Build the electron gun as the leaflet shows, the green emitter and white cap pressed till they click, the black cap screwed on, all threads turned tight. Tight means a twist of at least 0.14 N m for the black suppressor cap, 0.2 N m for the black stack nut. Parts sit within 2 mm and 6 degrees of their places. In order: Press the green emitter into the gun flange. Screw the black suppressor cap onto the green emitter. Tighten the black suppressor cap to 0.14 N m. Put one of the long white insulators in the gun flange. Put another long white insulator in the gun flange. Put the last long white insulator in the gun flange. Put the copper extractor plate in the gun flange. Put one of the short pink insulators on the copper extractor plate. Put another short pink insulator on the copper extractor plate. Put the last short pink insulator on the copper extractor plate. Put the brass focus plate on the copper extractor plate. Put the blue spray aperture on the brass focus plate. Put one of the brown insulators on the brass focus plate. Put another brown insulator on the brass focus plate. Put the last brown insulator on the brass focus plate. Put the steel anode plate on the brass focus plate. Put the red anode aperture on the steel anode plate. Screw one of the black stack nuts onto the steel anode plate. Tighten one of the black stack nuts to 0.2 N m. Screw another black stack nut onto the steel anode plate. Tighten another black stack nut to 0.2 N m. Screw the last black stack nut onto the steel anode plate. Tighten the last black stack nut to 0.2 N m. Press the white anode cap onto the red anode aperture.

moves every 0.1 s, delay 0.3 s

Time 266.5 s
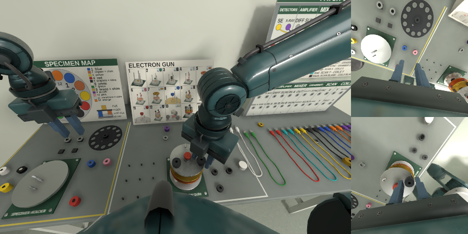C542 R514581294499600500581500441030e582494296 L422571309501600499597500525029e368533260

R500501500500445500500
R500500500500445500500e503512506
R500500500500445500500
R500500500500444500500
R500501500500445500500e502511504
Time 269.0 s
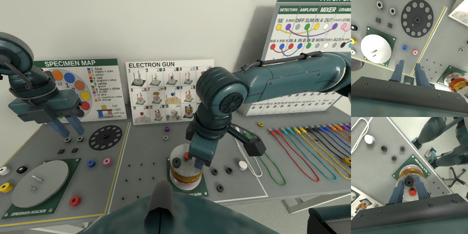C542 R514581294499600499458499409030e588524308 L422571309501600499597500525029e368533260

R500500499500553500500
R500500498500554500500e499489497
R499500498500554500500
R499500498500554500500
R498500498499553501500
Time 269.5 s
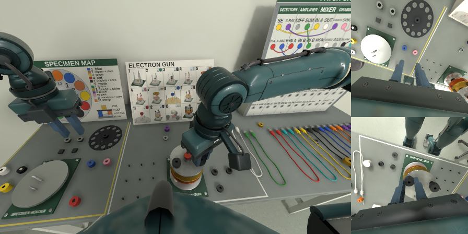C542 R514581295500600500411499454024e588521307 L422571309501600499597500525029e368533259

R498500498499554501500e499490497
R497500498500554501500
R497500498500554501500
R497500498500553501500e498490497
R497500499500553501500
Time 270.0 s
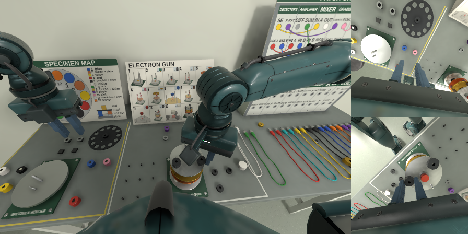C542 R514581295500600500412500548024e587516305 L422571309501600499597500525029e368533259

R498500500500554501500e498488495
R498500500500554501500
R498500500500554501500
R499500500500554500500e497489496
R499500500500554500500
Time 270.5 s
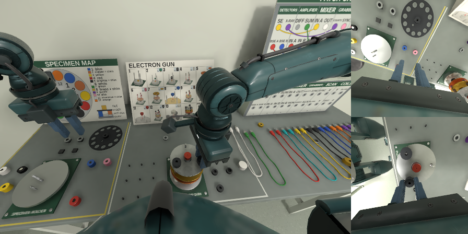C542 R514581294500600500489500599024e587510304 L422571309501600499597500524029e368533260

R500500499500554500500e497486494
R500500499500550500500
R500500498500532500500
R499500499
hold
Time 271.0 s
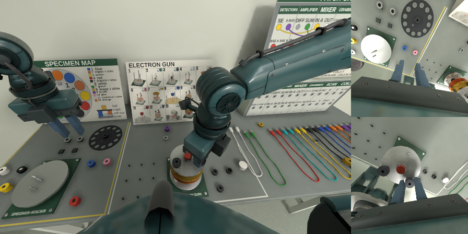C542 R514581294500600499576501565024e585504301 L422571309501600499597500525029e368533259

hold
R499500499500523501500
R499500499500547501500e496487493
R499500499500557500500
R499500499500557500500
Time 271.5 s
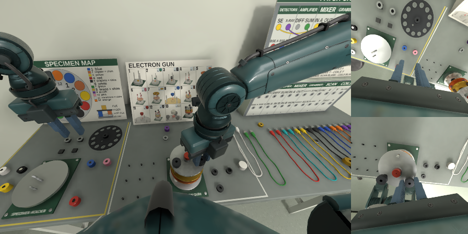C542 R514581294500600499591500541024e585502300 L422571309501600499597500525029e368533260

R499500500500557500500e493484491
R499500500501554500500
R499499500501535499500
R499499500500513500500
hold
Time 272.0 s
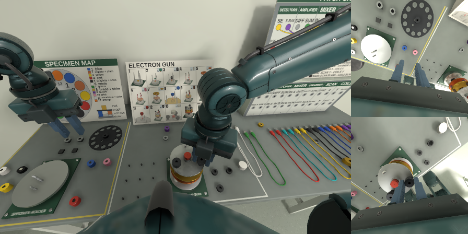C542 R514581294499600499587500451025e583495297 L422571309501600499597500525029e368533260

hold
hold
hold
R500500500500512500500
R500500500500523500500
R500500500500519500500
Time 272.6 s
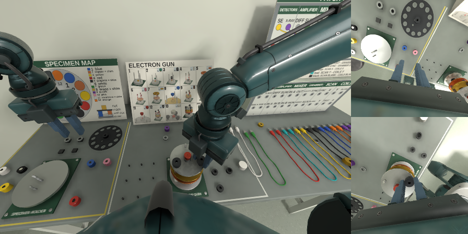C542 R514581294499600499568500427023e581493295 L422571309501600499597500525029e368533260

hold
hold
hold
R500500500500512500500
R500500500500523499500
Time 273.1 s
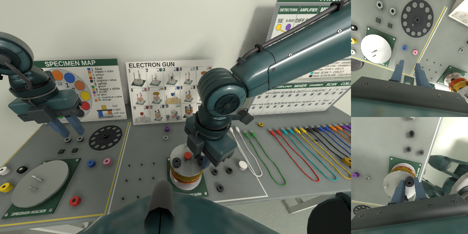C542 R514581294499600499550500414024e580491294 L422571309501600499597500525029e368533260

R500500500500518499500
R500500500500507500500
hold
hold
R500500500500479500510e503504502
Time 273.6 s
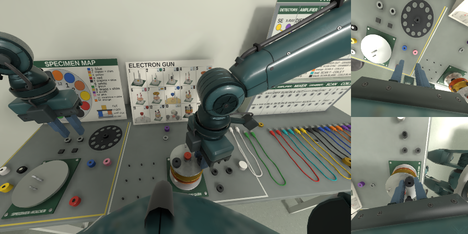C542 R514581294500600499531499405024e579489293 L422571309501600499597500525029e368533260

R500499500500457500507
R500499500500447500500
R500500501500447500500e507514509
R500501500500447500500
R500500500500447500500
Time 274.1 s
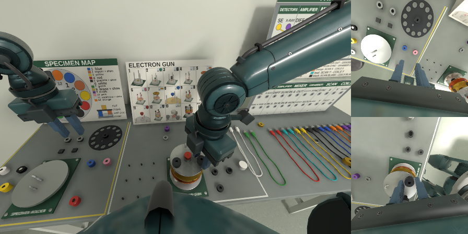C542 R514581294499600499557500418033e581491294 L422571309501600499597500525029e368533260

R500500500500447500500e505514507
R500500500499448500500
R500500500499447500500
R500500500500451500500e503510505
R500500500500469500500
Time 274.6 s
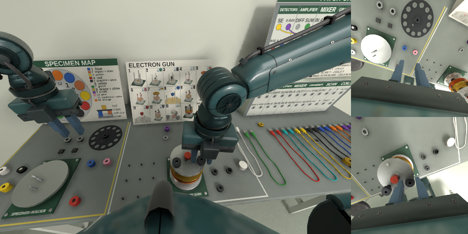C542 R514581294499600500600501500031e584499299 L422571309501600499597500524029e368533260

R500500500500490500469
R500500500500510500500
R500500500500521500500
R499500499500518500500
hold
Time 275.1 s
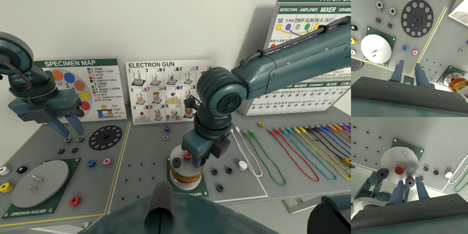C542 R514581294499600499579501561027e586504301 L422571309501600499597500525029e368533260

hold
hold
R499500499500513500500
R499500499500523500500
R499500499500518500500
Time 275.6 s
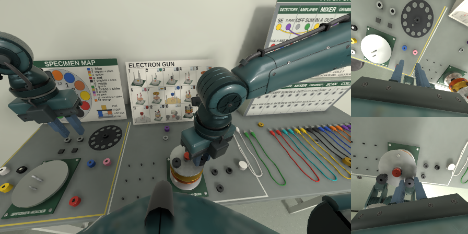C542 R514581294500600500590501543024e585503300 L422571309501600499597500525029e368533260

hold
hold
R499500499500513501500e498494497
R499500499500523501500
R499500499500519500500
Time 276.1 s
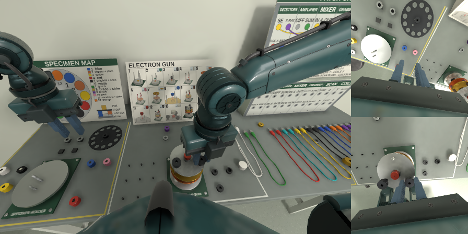C542 R514581294500600500597500523024e584501300 L422571309501600499597500525029e368533260

hold
hold
hold
R499500500500524501500
R499500500500543501500e496489493
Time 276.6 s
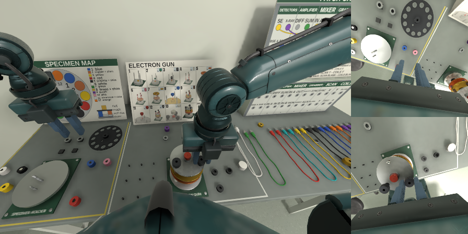C542 R514581294500600500600500501024e584499299 L422571309501600499597500524029e368533260

R499500500500533500500
R499500500500512500500
R499500500500503500500
hold
hold
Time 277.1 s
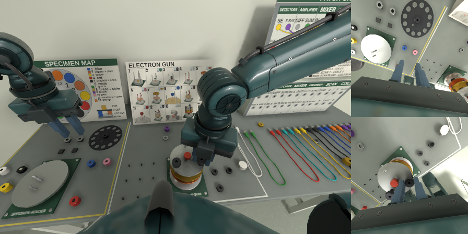C542 R514581294500600499593500462024e583496297 L422571309501600499597500525029e368533260

R499500501500500500510
R499500501500500500507
hold
hold
R501499500
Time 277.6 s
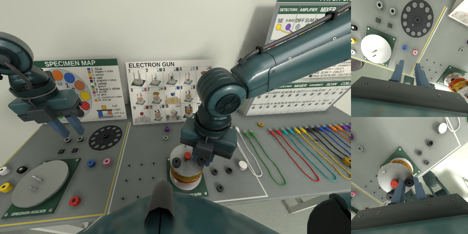C542 R514581294500600499592500460027e583496297 L422571309501600499597500525029e368533260

R500492500
R501484501500500500503
R508482510502500499500
R516484521505501498500
R526490533507501497500
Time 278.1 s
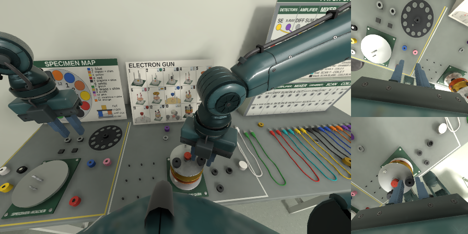C542 R514580294500600499592500460030e583496297 L422571309501600499597500525029e368533260

R532496541508501497503
R535502545509501496500e523509490
R535505546509501496500e518508491
R534507547509500496500
R534508547509500496500
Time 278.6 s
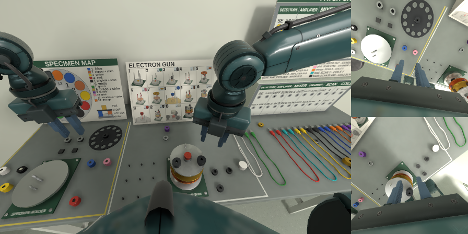C542 R524573307503600508591501459036e593497291 L422571309501600499597500525029e368533260

R533509547510501495500e515521501
R533510547510501495503e514523503
R532511547509501496500e514526503
R531512547509501496500
R530513548510500496500
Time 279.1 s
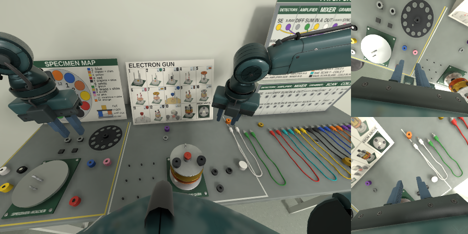C542 R542577332511597524591501458036e602504289 L422571309501600499597500525029e368533260

R529513548510500496500e504521506
R529514548509501496500
R527515549509501496500
R523516550510500496500
R519517548509500496500
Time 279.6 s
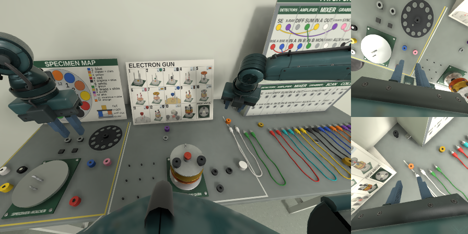C542 R559583356518590539590500457039e607516291 L422571309501600499597500525029e368533260

R513517543507500497500e484508517
R507516538504500498500
R504515535
R503515534
R502515534
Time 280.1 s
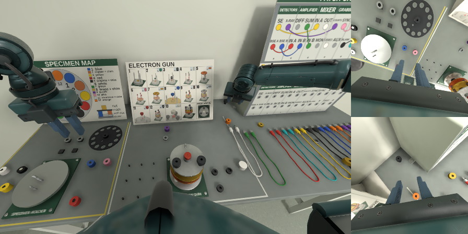C542 R571592381525583550589500455039e602523298 L422571309501600499597500525029e368533260

R502516533
R502515532
R502514530
R500511523
R499508515
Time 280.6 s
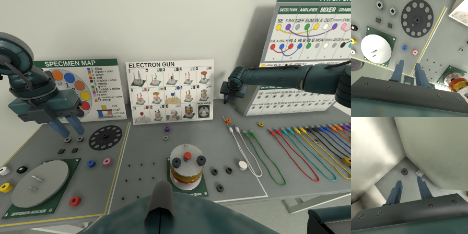C542 R574600398526582551589500455039e592530307 L422571309501600499597500525029e368533260

R498503508
hold
hold
hold
hold
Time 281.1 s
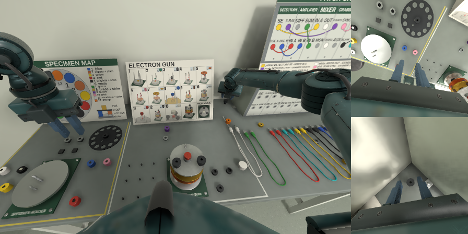C542 R576605408526582552589500455039e583537312 L422571309501600499597500525029e368533260

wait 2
R500505499
R500510499
R500514499e497503500
R500514499
R500511499
R500508500
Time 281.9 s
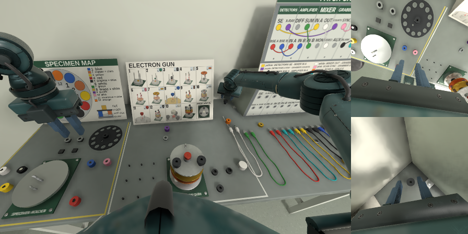C542 R575607408526581552590500455039e583538312 L422571309501600499597500525029e368533260

hold
R500501500
hold
R501500500500500500460
R500500500
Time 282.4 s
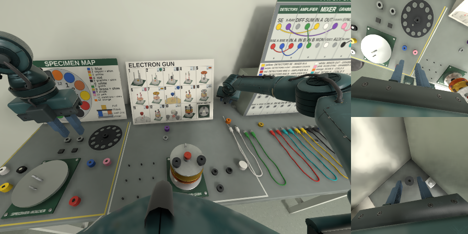C542 R575611408526581552590500456039e582540312 L422571309501600499597500525029e368533260

hold
hold
hold
hold
hold
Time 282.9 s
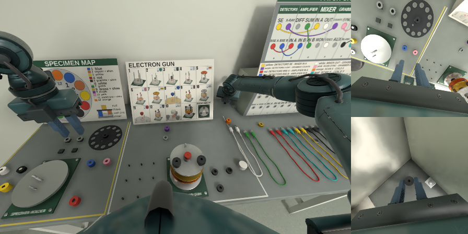C542 R575611408526581552590500456024e582540312 L422571309501600499597500525029e368533260

hold
R500492496
R499484489
R497475474
R495473460
R494471452
R494472451500500500500e535482473
R494472452500499500500
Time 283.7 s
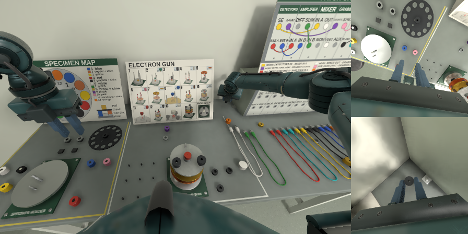C542 R575606403526581552590500456024e588534309 L422571309501600499597500525029e368533260

R492473453500494500500
R486476459499477500500
R479480464499459499500
R473483467499450499500e531502460
R469484468500448500500
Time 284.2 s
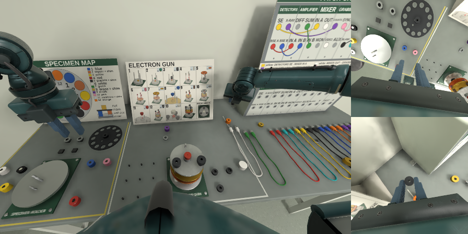C542 R571591378523581554591501459024e606524295 L422571309501600499597500524029e368533260

R466486469500449500500
R466487469500450500500
R466487469500450500500
R466487469499450500500
R466488468499449500500e493497512
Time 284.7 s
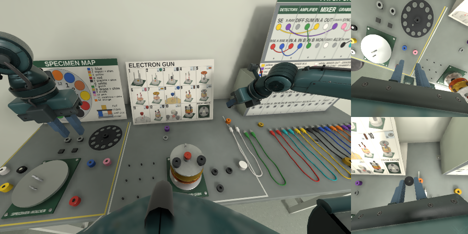C542 R557582360477581553592500540024e620526277 L422571309501600499597500525029e368533260

R466489467500448501500e488494519
R466489467500447501500
R467490466500448500500
R468490467500448500500
R470491468499449500500e466493537
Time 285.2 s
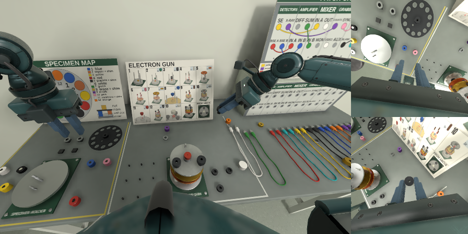C542 R539575343444582515525500597024e619527279 L422571309501600499597500525029e368533260

R471492469499449500500e460492538
R472493470500449500500e456494536
R473495471500449500500e451496534
R474496472500449500500e446496531
R474499474500450500500e444492525
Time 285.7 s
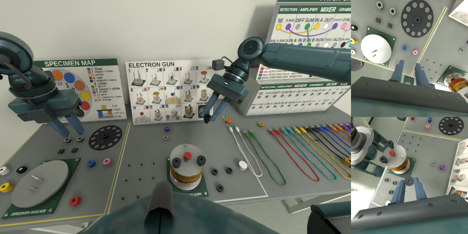C542 R522570326456581463436500577024e603524297 L422571309500600499597500525029e368533260

R475502477500451500500e441491520
R480507482500458500500e449498515
R487512489500467500500e462505510
R494515495500481500500e477507506
R498514498500493500500e490506503
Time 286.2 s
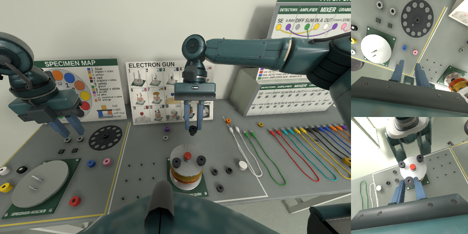C542 R508569312503582442400500494024e574521312 L422571309500600499597500525029e368533260

R500509500500499501500
hold
hold
hold
hold
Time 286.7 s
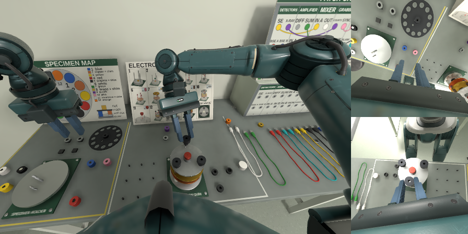C542 R505576308521581446407500463024e564523315 L422571309501600499597500524029e368533260

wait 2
R500501500
R500502500
R500503500
R500503500
R500504500
R500504500
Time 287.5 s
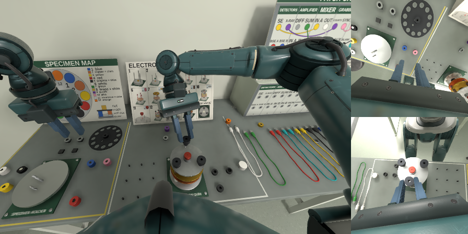C542 R504576308521582446407499463024e564524315 L422571309501600499597500525029e368533260

hold
hold
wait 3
R500503500
R500506500
R500506500
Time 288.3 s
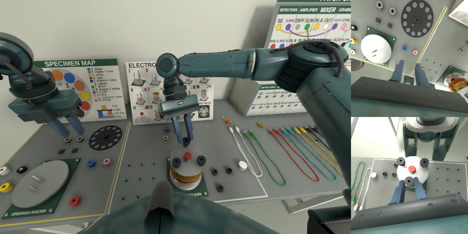C542 R505578308521582446407499463024e564525316 L422571309501600499597500525029e368533260

R500504499500500500510
R500502499500500500507
R500501500
hold
R500500500501500500500
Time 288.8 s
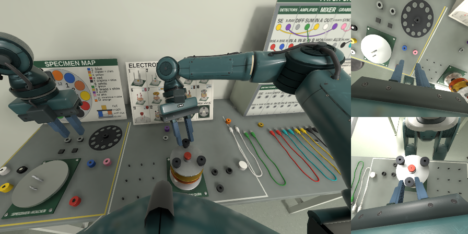C542 R505580308521582446407499463032e564526316 L422571309501600499597500525029e368533260

R500500500506500502500
R500500500512500505500
R500500500515500507500e515486494
R500500500516500507500
R500500501516500506500
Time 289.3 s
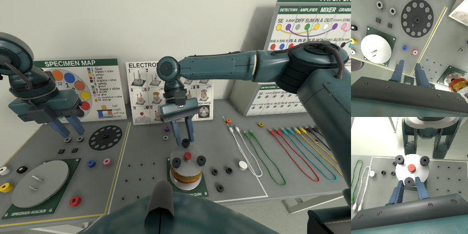C542 R505580308519585451407500463031e565525316 L422571309501600499597500525029e368533260

R500499501516500506500
R500500500515500507500
R500500500515500507500
R500500500515500507500e512488492
R499500500514500506500
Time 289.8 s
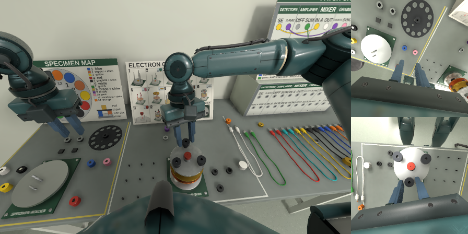C542 R504580308509597478407500463031e573519312 L422571309501600499597500525029e368533260

R500500500509500504500
R500500500
hold
hold
hold
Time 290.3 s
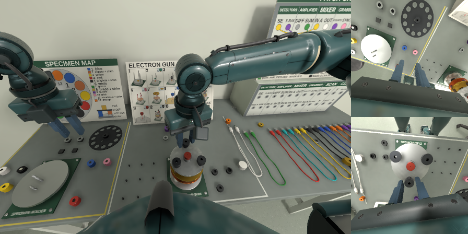C542 R504580308499600500407499462031e579515309 L422571309501600499597500524029e368533260

R500499501500497499500
R500499501500481499500
R500500500500464500500
R500501500500455500500e502507502
R500500500500453500500
R500500500500453500500
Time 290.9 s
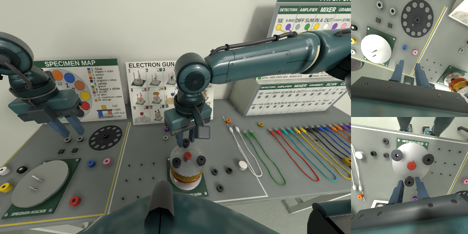C542 R504580309500600499412499452031e579515309 L422571309501600499597500525029e368533260

R500500500500457500500
R500500500500472500500
R500500500500493500469e500499500
R500500500500521500500
R500500500500544500500e500490497
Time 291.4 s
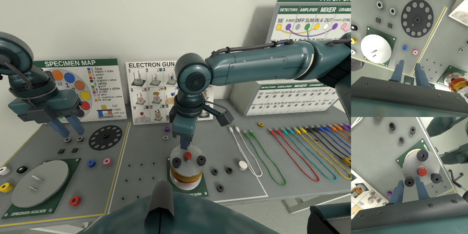C542 R504580309499600499475499403031e579520311 L422571309501600499597500525029e368533260

R500500501500556500500
R500500500500557500500
R500500500500557500500e499489497
R500500500500557500500
R500500500501558500500
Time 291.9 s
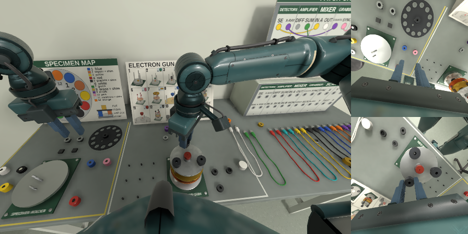C542 R504580309500600499437499422023e579517310 L422571309501600499597500525029e368533260

R500500500501557500500e498488496
R499501500500557500500
R499501500500557500500e497487496
R499501500500557500500
R499501500500557500500e497487495
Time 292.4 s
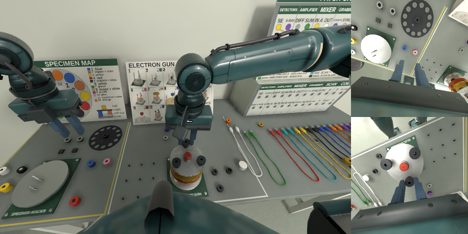C542 R504580309499600500401499515023e578512308 L422571309501600499597500524029e368533260

R499501500500558501500
R499501500500558501500e497487494
R499501500500557500500
R499501500500557500500e494486494
R499501500500558500500
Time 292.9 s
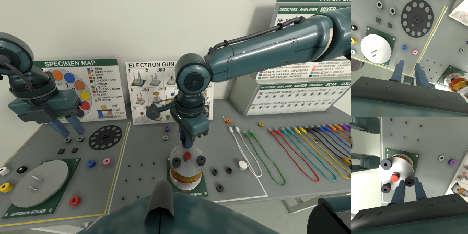C542 R504580309500600500464500593023e577506306 L422571309501600499597500525029e368533260

R500501500500557500500e494485492
R500501500500557500500
R500501500501557500500e491483491
R500501501501557500500
R500502501500557500500e489483490
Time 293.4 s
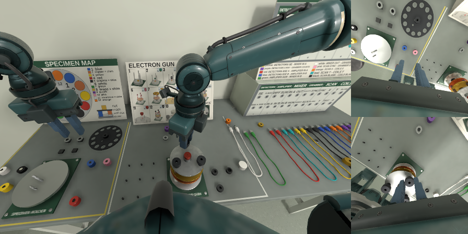C542 R504580309499600499562501578023e574498302 L422571309501600499597500525029e368533260

R500502501500557500500
R501502500500558499500e486482487
R501502500500558499500
R501502500500557499500e490489491
R501502500500557499500
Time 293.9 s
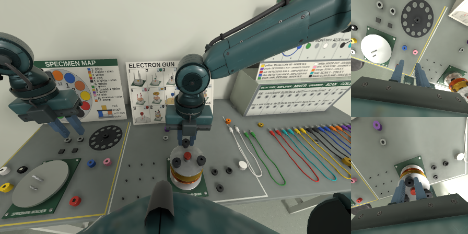C542 R504580309499600500599501486023e570489297 L422571309501600499597500524029e368533260

R501502500500554499500
R501502500500534499500
R502502500500513499500
hold
hold
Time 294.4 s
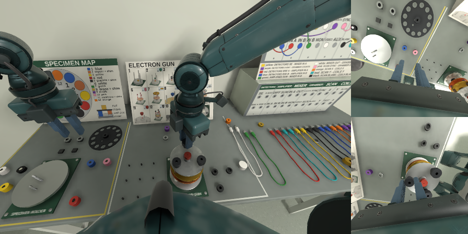C542 R504580309499600499539500408023e564482291 L422571309501600499597500525029e368533260

R501501500500499499510
R500500500500496500507
R499500500500477500500
R499499500500458500500
R499499500500448500500e513516515
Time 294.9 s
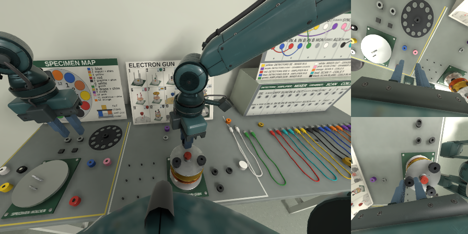C542 R504580309499600500528500404027e563481290 L422571309501600499597500525029e368533260

R500500500500446500500
R500500500500446500500e511516512
R500500500500446500500
R499500501500446500500
R499500500500446500500e508516510
